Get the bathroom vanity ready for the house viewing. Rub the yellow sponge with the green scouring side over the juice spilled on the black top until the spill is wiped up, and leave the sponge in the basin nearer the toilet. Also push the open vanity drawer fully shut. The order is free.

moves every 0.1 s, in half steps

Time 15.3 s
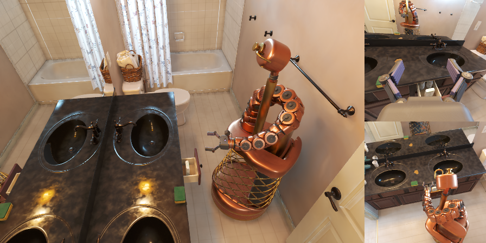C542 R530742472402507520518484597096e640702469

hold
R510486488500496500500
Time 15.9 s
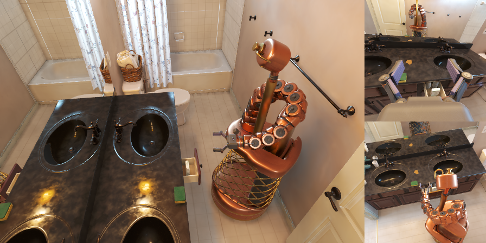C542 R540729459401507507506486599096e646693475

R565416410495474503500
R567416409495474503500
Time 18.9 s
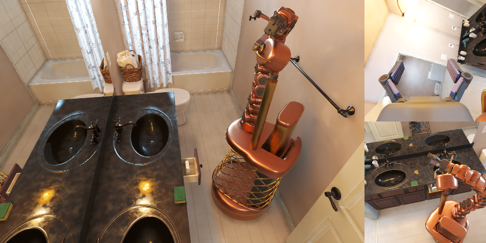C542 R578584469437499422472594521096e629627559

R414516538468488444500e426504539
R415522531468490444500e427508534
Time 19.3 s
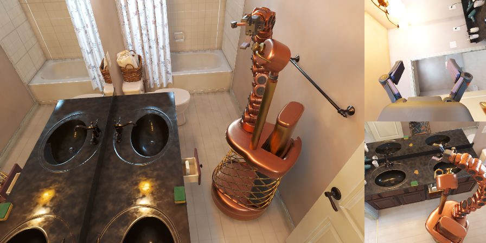C542 R558589477446504416517598494096e613629567

R413534527470496444500
R414540525470500444500
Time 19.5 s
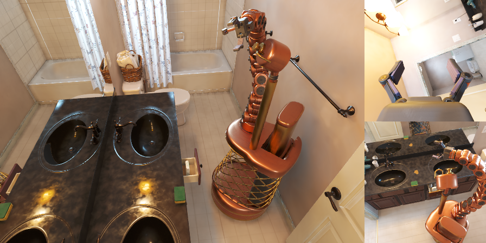C542 R549593480449506414537591484096e606631570

R413546523470502444500
R413552518472504443500
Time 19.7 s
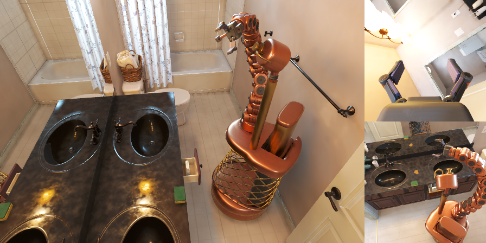C542 R542597481449506414551583476096e600633571

R413558514473508440500
R416564510475510441500
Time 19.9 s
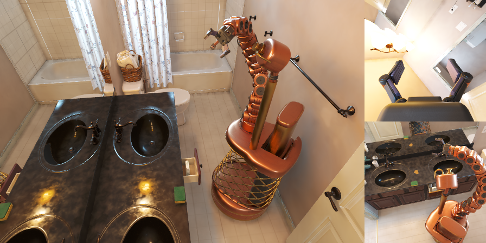C542 R530605483449509414570562465096e595636572

R418566510476510443500
R425564506481510447500
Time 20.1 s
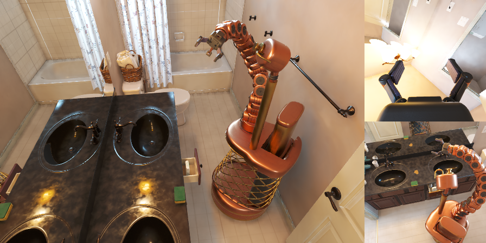C542 R522612484449512415580543458096e591638572

R437556504484508454500
R461538502489506470500
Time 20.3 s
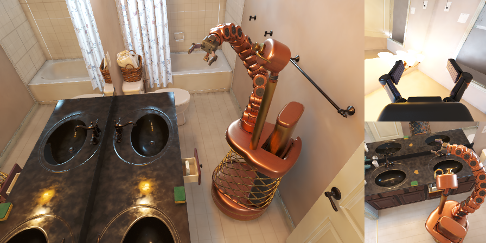C542 R517616485449515415584531455096e587640571

R483516502
hold
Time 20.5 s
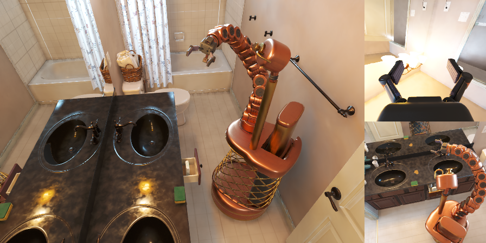C542 R515618485449516415585525453096e586640571

hold
R500500500
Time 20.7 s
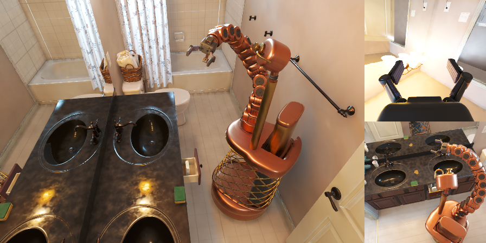C542 R515618485449516416585526453096e586640571

R499506498501502497500
R496526493497504486500
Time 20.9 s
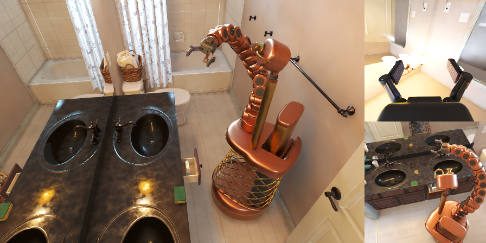C542 R514619485448517416585524452096e586640570

R493550486494506474500
R489574478490506462500e489516496
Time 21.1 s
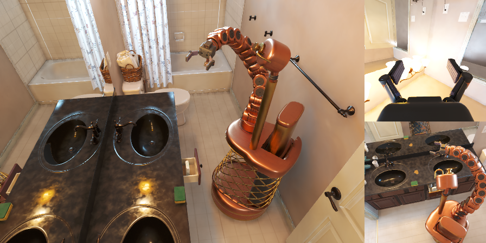C542 R513626483448520417586513450096e586641570

R487590473489508454500e486518494
R486594471486510449500
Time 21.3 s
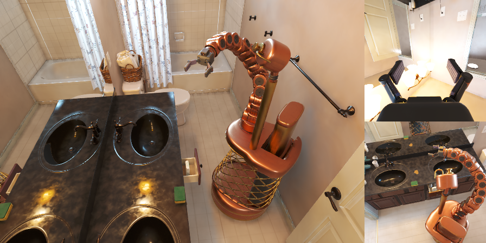C542 R512635480449525417585495447096e585643570

R487600469488510448500
R486602471488510448500
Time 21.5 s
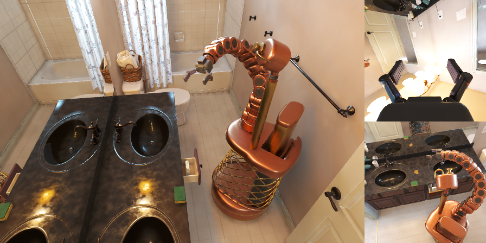C542 R510646476452530418580477444096e584644568

R485602470488512448500
R486598471488514448500
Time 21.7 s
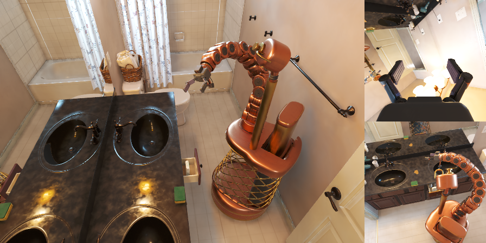C542 R509657473454535418571459442096e581646566

R486598471489514447500
R486602471489514447500
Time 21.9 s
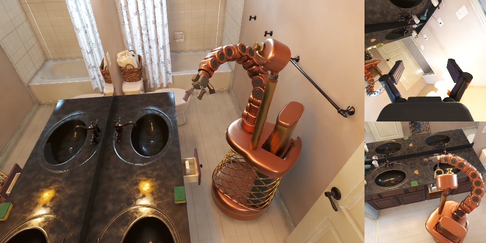C542 R507667470457540419559444441096e579648563

R485602470490516449500
R486600471490518449500
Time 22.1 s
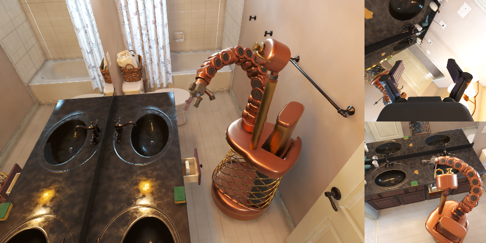C542 R506676467459543420547435441096e575650560

R488598470490518449500
R486600471491520451500
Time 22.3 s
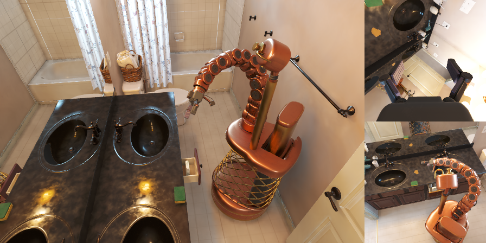C542 R504689463463549421526423441096e571652556

R484600472493522450500
R487598473496522451500e459524458
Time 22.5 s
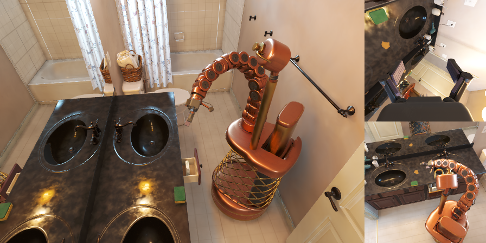C542 R503697461465552422511419442096e567655552

R486600471496524451500e455528455
R487600469497526453500
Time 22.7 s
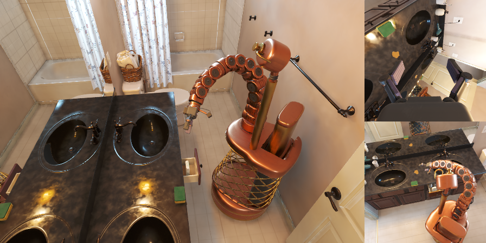C542 R501710457470557424486418444096e562658547

R488600470497526453500
R486602471497528453500
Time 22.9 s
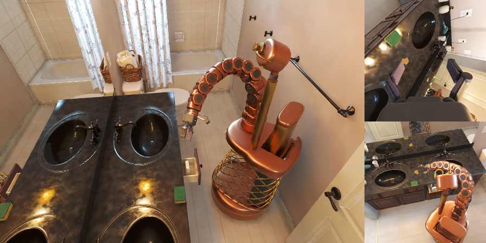C542 R499721454473561426467422447096e558661542

R486598471498528454500
R488600470500530455500
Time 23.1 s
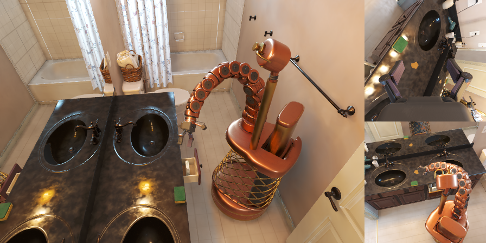C542 R498732451477565428448429452096e553665536

R485600470500530455500
R486600471500532455500
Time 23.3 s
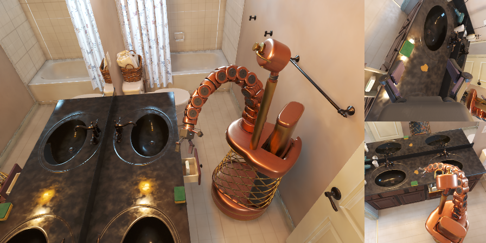C542 R496743447480569430432439459096e548669530

R484598472501534457500
R486598471504534458500
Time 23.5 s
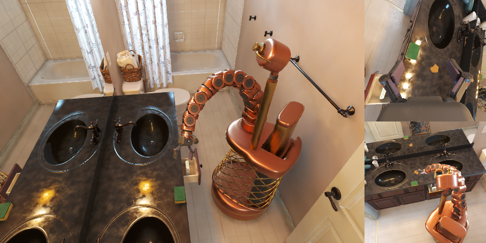C542 R495753444483572433419452468096e543674523

R485598470504534458500
R486600471504534458500
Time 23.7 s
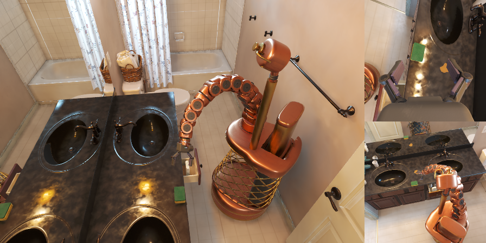C542 R493764441487576436409466478096e538679516

R486598471505534460500
R486596471505534460500
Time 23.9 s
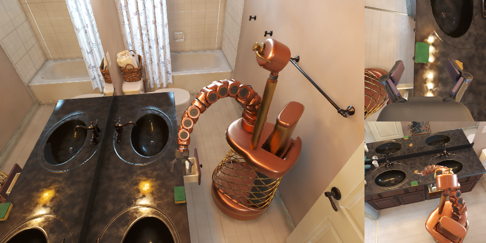C542 R491774438492578439402481489096e534686509

R488588472504532462500
R489570478502526472500
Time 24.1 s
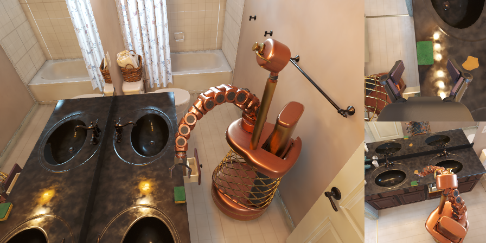C542 R490784435496580441400495500096e530693503

R493550486501518479500
R496526491501512488500
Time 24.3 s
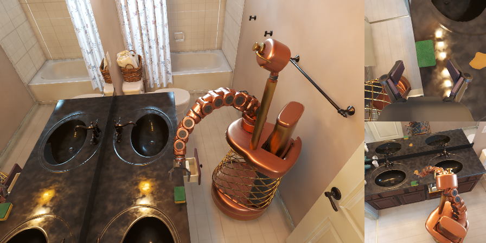C542 R489788434498581441400502506096e527698500

R500514496500506496500
hold
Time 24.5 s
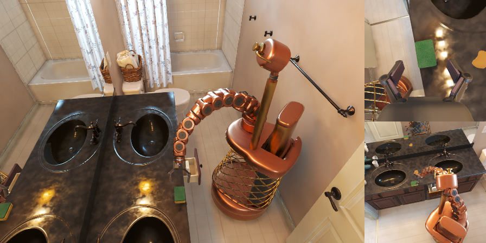C542 R489789434498581441400503508096e527699499

R500502500500500500500
R500500500
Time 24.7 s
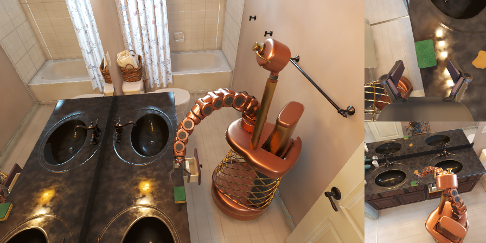C542 R489790433498581441400503508096e527699499

hold
hold
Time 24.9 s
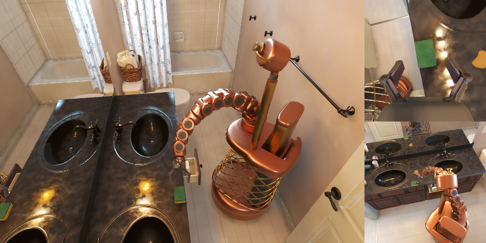C542 R489789434498581441400503508096e527699499

hold
R501518493
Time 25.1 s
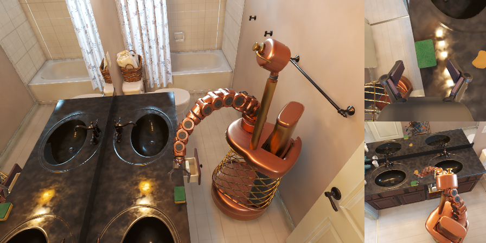C542 R489790433498581441400503508096e527699499

R500536487
R499552480
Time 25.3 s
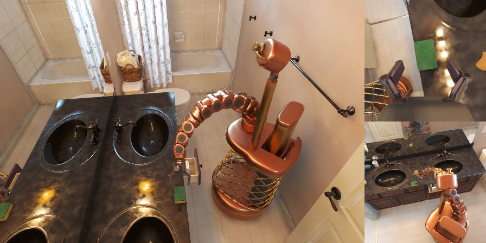C542 R489794432498581441400503507096e526702497

R497554479
R497556479
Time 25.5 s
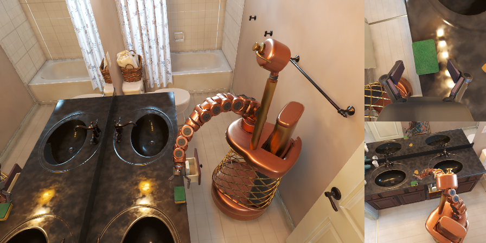C542 R489801429499581442400503507096e525707494

R497550481
R496540484
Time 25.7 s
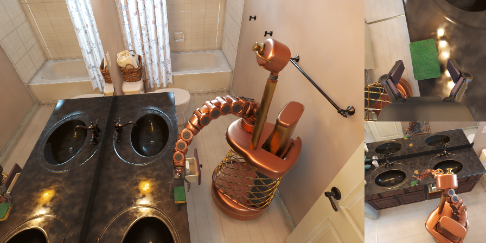C542 R489806427499581441400503507096e524712492

R497532486
R499522494
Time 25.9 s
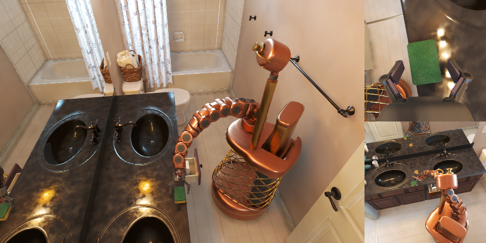C542 R489809426498581441400503507096e523715490

R501508497
hold
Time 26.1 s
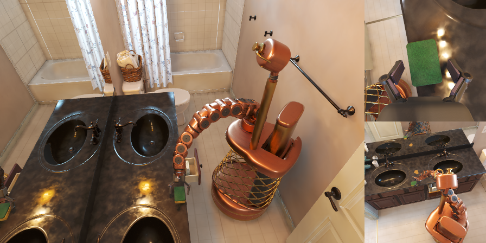C542 R489810426498581441400503507096e523716490

hold
hold
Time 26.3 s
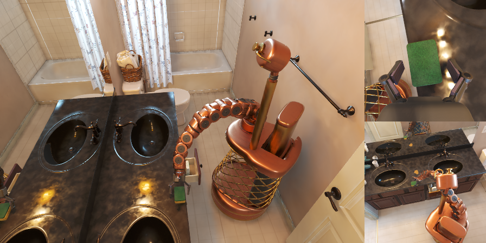C542 R489810426498581441400503507096e523716489

R501500502500502500460
R501500502500502500460
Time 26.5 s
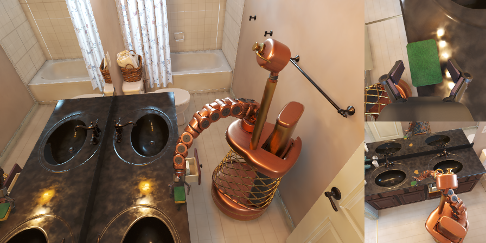C542 R489810426497581441400503508095e524716490

R500500500500500500460
R500500500500500500460
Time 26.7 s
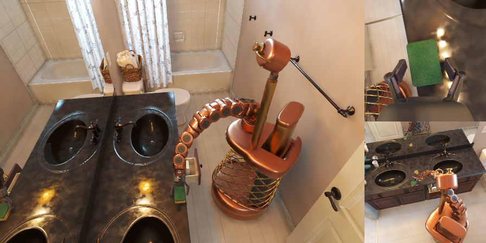C542 R489810426498581441400503508081e524716490

R500500500500500500460
R500498500500500500467
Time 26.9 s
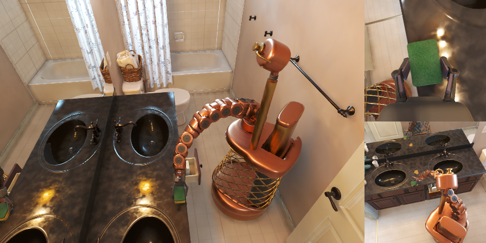C542 R489810426498581441400503508064e524716490

hold
hold
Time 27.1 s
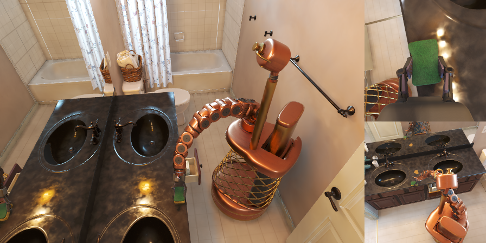C542 R489809426497581441400503508051e524716490

hold
hold
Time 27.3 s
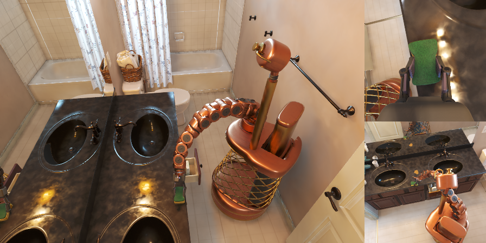C542 R489809426497581441400503508046e524716490

R500504500500500500497
hold
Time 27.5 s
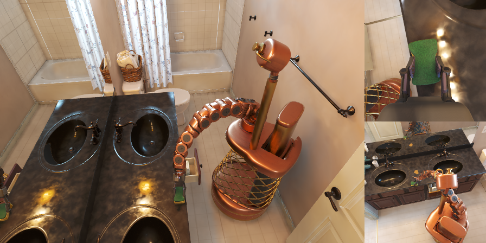C542 R488809426497581441400503508044e524716490

R498490501
R493466499
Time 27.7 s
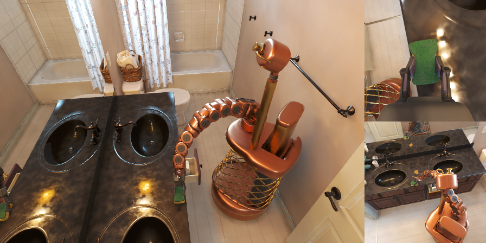C542 R488808426498581441400503508044e524715490

R474450497500508500500
R446450500500520500500
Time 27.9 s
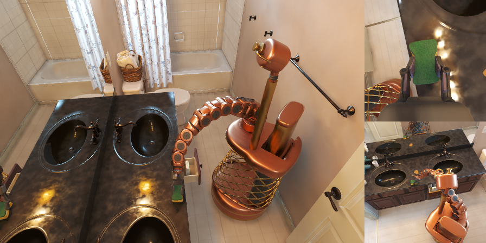C542 R485802425495581441401503512044e524712490

R426464499500528500500
R417484499498534501500
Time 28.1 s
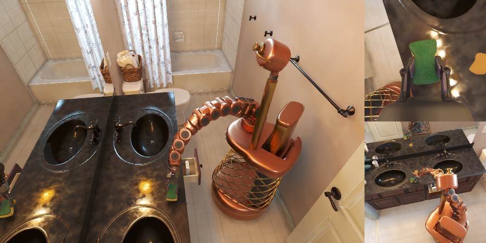C542 R476799425489581443403503523044e523711490

R416498497498538501500
R416504497498538501500
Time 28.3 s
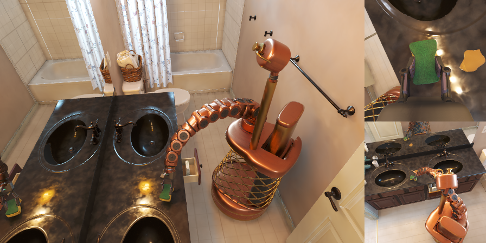C542 R468800425482581445407504536044e521714488

R411498497499538503500
R414502498499538503500
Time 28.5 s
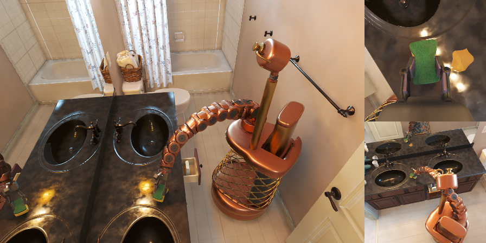C542 R458800425475582448412503548044e519717486

R414500498499538503500
R420500497499536503500e493550472
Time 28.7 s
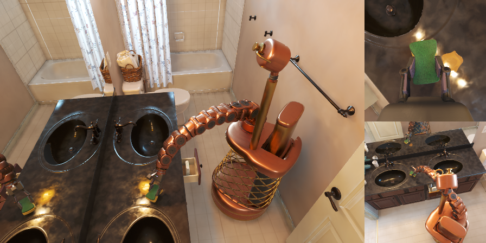C542 R452799424470582451418503557044e516722484

R433504500499532503500
R448502499499526503500
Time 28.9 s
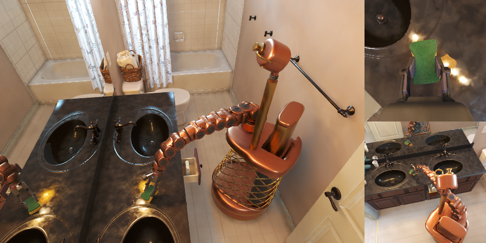C542 R443800424463582456426503567044e516728481

R463502503497516504500
R486498498497508504500
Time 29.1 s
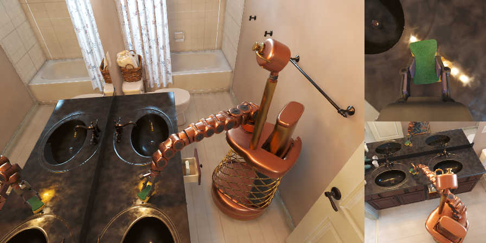C542 R440800424461581457429504571044e515732480

hold
R500500500
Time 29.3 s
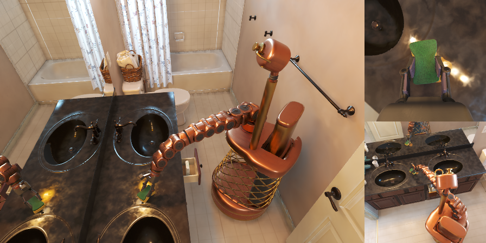C542 R440800424460581457430503571044e515732480

hold
R501504502
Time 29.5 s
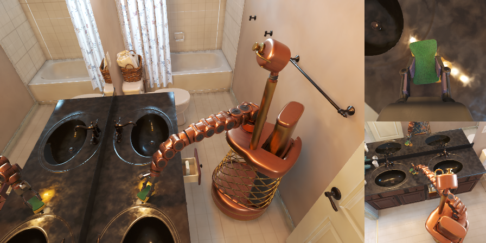C542 R439800424460581457430503571044e515732480

R503520501
R501540502
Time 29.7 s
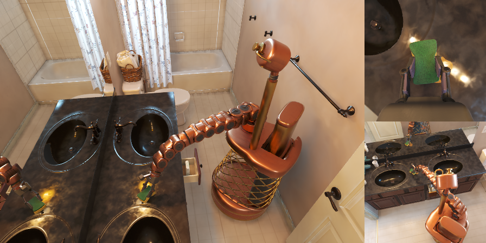C542 R440803424460581457430503571044e515733480

R495548509
R487540520
